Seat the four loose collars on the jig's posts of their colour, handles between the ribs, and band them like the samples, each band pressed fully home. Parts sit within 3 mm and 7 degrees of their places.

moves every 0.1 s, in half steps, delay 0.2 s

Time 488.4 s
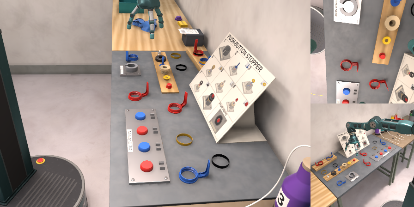C533 R495608559500600500596500472148t500416653i573542653m427542653e453530531

hold
R502504502500504498500t500506500i495497500m505497500
R505512505501508496500t500512500i490494500m510494500
R513526508501518494500t500511500i490494500m510494500
R518540513499528490500t500509500i491495500m509495500
R528558516500542486500t500506500i491495500m509495500
R532570517500556484500t500505500i491495500m509495500
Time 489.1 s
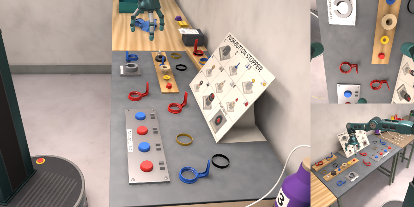C533 R496611560503600500593497464128t500428653i562536653m438536653e453531531

R531578510502566486500t500505500i491495500m509495500
R528578502506570489500t500507500i491495500m509495500
R518572488507566495500t500508500i491495500m509495500
R508544485504542501500t500508500i490494500m510494500
R503516490t500508500i492495500m508495500
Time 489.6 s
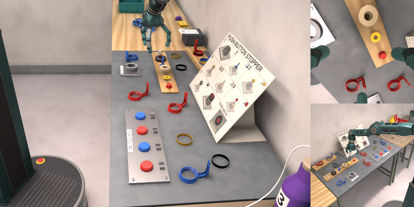C533 R503630563513599496561489422101t500437653i549528653m451528653e451541530

Rt500508500i496498500m504498500
R500500500500500498500t500508500i497498500m503498500
Rt500499500i499500500m501500500
Rt500510498i484491496m516491496
R500500500t500503500i499500500m501500500
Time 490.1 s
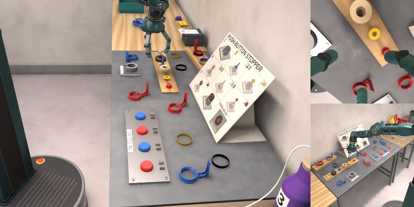C533 R504634561512599496551490414079t500450653i540523653m460523653e451544528

Rt500505500i502501500m498501500
R503502496500502500500
R505506493500506502500
R508512485500512502500
R509518479500516500500
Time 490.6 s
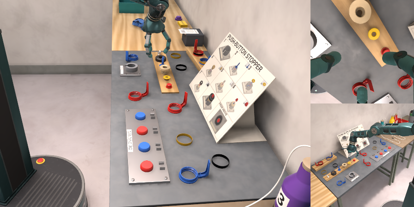C533 R504634561512599496550490414073t500455653i538522652m462522652e451544528

R510520471500518500500e496524483
R511522467498522500500e489542478
R509524463498526502500e479554475
R506526458500530500500e478564473
R501526452500532500500e472570468
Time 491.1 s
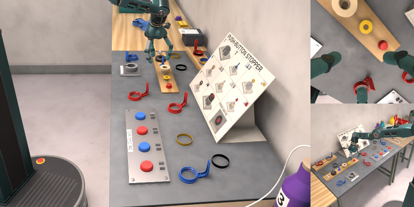C533 R507639554510599493535490407073t500455653i539522652m461522652e449553524

R495526449500534502500e462568466
R489524448502536502500
R483522449502536502500
R475518448502536500500
R469514449504536501500
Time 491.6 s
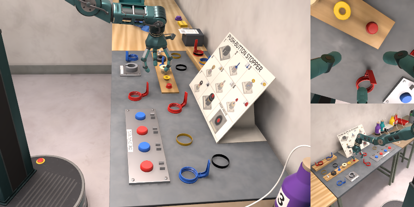C533 R506645541506599491506491401073t500455653i539523652m461522652e441570516

R464510453504536501500
R462504456506536503500
R459502460506534503500
R459500464506530501500
R458498470504528501500
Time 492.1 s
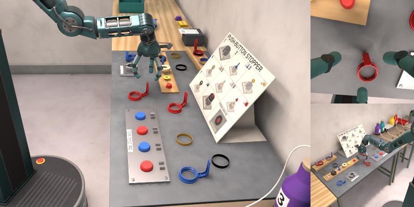C533 R497648529502600494474495404073t500455653i539523652m461522652e427587508

R461496474504526501500
R467494479504520501500
R470494484504516503500
R477494489504514503500
R485496492
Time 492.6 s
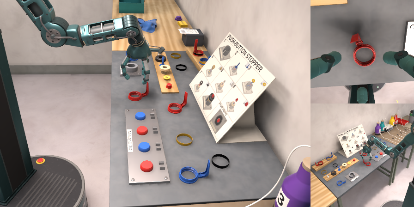C533 R487647522501600498454499411073t500455653i539523652m461522652e414596503

R492498497502504500500
R496500499
R500500500
hold
hold
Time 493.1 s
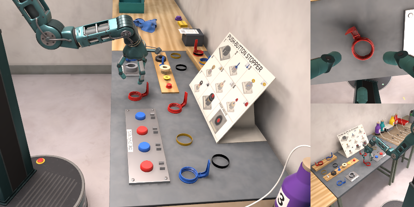C533 R484646521500600500448500414073t500455653i539523652m461522652e409598502

R504518499
R506538499500498500500
R507560497
R504572499500498500500
R502574498
R502562500
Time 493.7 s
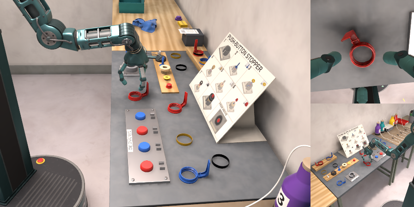C533 R485655521500600500449500414073t500455653i539523652m461523652e410597502

R500544500
R500526500
hold
R500502500
hold
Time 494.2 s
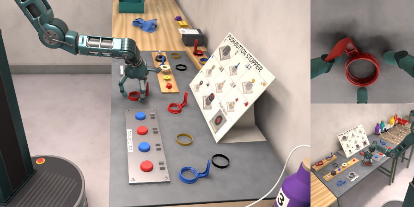C533 R485667521499600500450500414073t500455653i539523652m461523652e412597502

hold
R500504500
R500508500
hold
hold
R500496500t500503500i498499500m502499500
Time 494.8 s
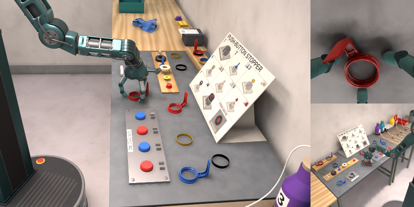C533 R485668521500600500450500414073t500455653i539523652m461523652e412596502

R500492500t500504500i496498500m504497500
Rt500509498i489493498m511493498
Rt500515496i481489495m519489495
Rt500503500i499499500m502499500
Ri503501502m498501502
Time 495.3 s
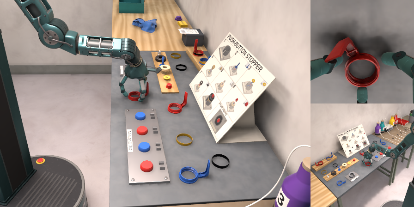C533 R485667521500600500450500414064t500459652i535520652m465520652e412597502

Rt500504500i495497500m505497500
Rt500512497i484491495m515491495
Rt500516495i479488492m521488492
Rm519489492
hold
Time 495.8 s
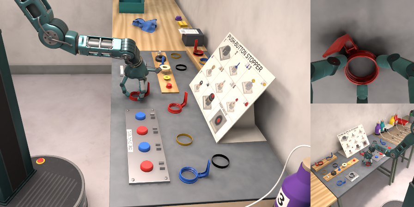C533 R485667521500600500450500414050t500465652i528516652m472516652e412597502

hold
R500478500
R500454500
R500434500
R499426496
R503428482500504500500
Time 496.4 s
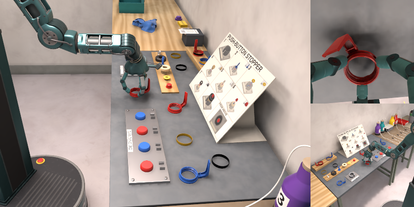C533 R485663521500600500450500414049t500466651i528516651m472516651e411597502

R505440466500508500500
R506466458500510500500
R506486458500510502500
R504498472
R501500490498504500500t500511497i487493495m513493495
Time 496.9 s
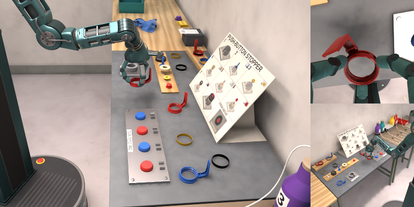C533 R486647515500600500446501416049t500466651i528516651m472516651e411597500

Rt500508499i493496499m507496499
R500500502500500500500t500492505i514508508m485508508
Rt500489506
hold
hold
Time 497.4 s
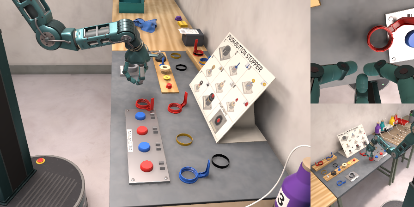C533 R486647512500600500443500418010t500482648i510506646m490506646e411597499

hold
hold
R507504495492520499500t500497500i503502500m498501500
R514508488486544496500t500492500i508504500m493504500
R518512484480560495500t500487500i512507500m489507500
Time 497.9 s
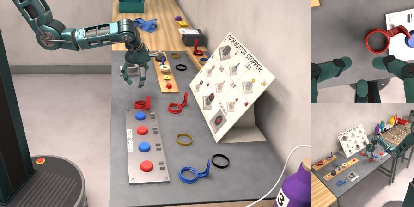C533 R487647512500600500443500418038t500472653i523514652m476514652e411597499

R521512483478566495500t500488500i511507500m489507500
R521512483478562495500
R518510484483554494500
R511506491488532496500
hold
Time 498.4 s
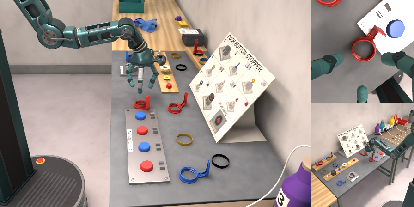C533 R491650507499599483409492459068t500458653i537521652m463521652e410597503

hold
hold
hold
R497512495502502498500
R495526493
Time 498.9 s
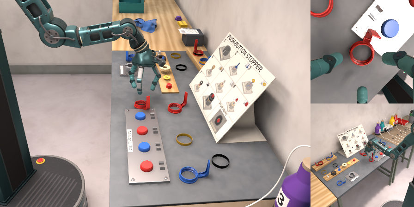C533 R492650506498598480406491468069t500457653i537522652m463522652e411597505

R495542489502500498500
R497550490503498496500
R497552490
R499546492
R501534494
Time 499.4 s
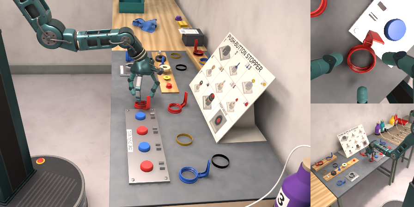C533 R492659504500598482405494468069t500457653i537522652m463522652e410598503

R501522496
R500510498
hold
R500500500
Rt500503500i498499500m502499500
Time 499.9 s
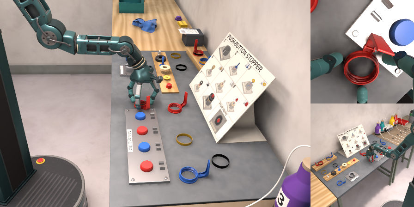C533 R492666503500598482405494468069t500457653i537522652m463522652e410598503

Rt500509500i493496500m507496500
Rt500512500i490494500m510494500
Rt500511500i490494500m510494500
Rt500506500i496498500m504498500
Rt500504498i496498498m504498498
Rt500510496i488493495m512493495
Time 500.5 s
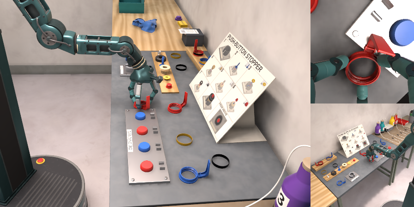C533 R492666503500598482406494468051t500467653i530517653m470517653e410598503

Rt500516494i480488492m520489492
Rt500517493i479488491m521488491
Rt500516494
Rm520489492
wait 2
R500480500
R500458500502500500500
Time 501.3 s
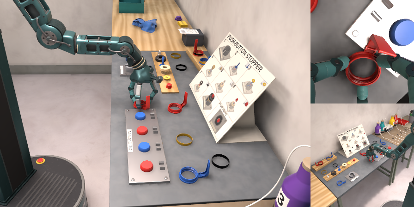C533 R492666503500598482406494468048t500469652i529517652m471517652e410598503

R498438500506502501500
R496430497512502502500
R496432497520502501500
R492444499526502500500
R488468498520500501500
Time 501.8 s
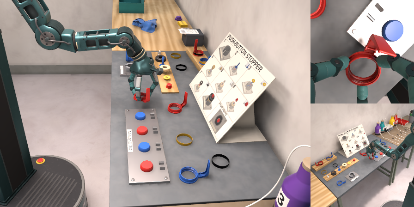C533 R491655503500599486405496468048t500469652i529517652m471517652e409598502

R484488496512498502500
R490498497504498501500
R496500499
hold
hold
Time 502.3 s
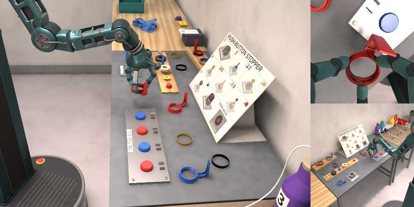C533 R489647503500600500405500468048t500469652i529517652m471517652e407599499

B501500499
B506500493
B516500480
R502500498 B529499465
R507504495 B541498450
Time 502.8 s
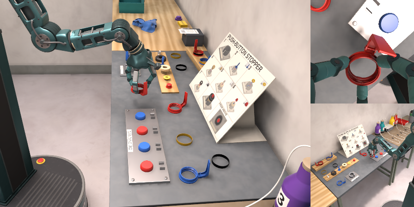C533 R489647502500600500405500468048t500469652i529517652m471517652e407599499

B550497439
B557497432
R502500496 B562496427
B564495423
B564495422
